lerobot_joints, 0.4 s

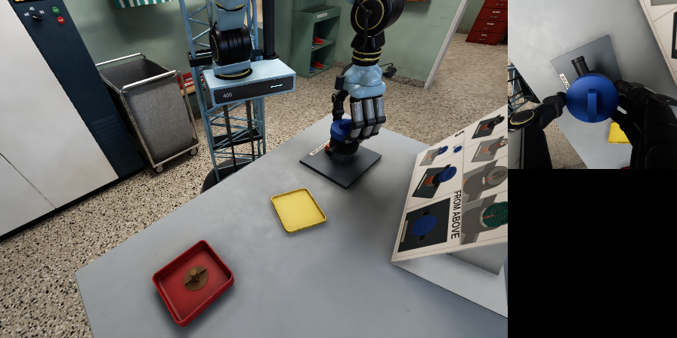R joints -7 20 18 118 -9 44 32, 565 214 131, 0 0 -100, 100 -2 0, 87, tips 0 -56 176, 30 46 178, 0 54 178, -30 45 178. Torso joints 477. Camera 1043 -196 505, -72 18 -67, 30 95 -6
{"j1.pos": -7.3, "j2.pos": 19.9, "j3.pos": 18.4, "j4.pos": 117.9, "j5.pos": -8.9, "j6.pos": 43.7, "j7.pos": 32.1, "grip.pos": 57, "thumb_x.pos": 0.0, "thumb_y.pos": -55.9, "thumb_z.pos": 176.0, "index_x.pos": 30.3, "index_y.pos": 45.5, "index_z.pos": 177.6, "middle_x.pos": 0.0, "middle_y.pos": 54.0, "middle_z.pos": 177.9, "ring_x.pos": -30.3, "ring_y.pos": 44.8, "ring_z.pos": 177.6, "t1.pos": 476.8}

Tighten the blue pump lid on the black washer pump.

{"j1.pos": -15.6, "j2.pos": 19.1, "j3.pos": 8.6, "j4.pos": 118.0, "j5.pos": -4.2, "j6.pos": 42.9, "j7.pos": 71.6, "grip.pos": 47, "thumb_x.pos": 0.0, "thumb_y.pos": -25.0, "thumb_z.pos": 171.3, "index_x.pos": 30.3, "index_y.pos": 32.4, "index_z.pos": 176.1, "middle_x.pos": 0.0, "middle_y.pos": 31.4, "middle_z.pos": 175.3, "ring_x.pos": -30.3, "ring_y.pos": 34.1, "ring_z.pos": 176.2, "t1.pos": 476.8}
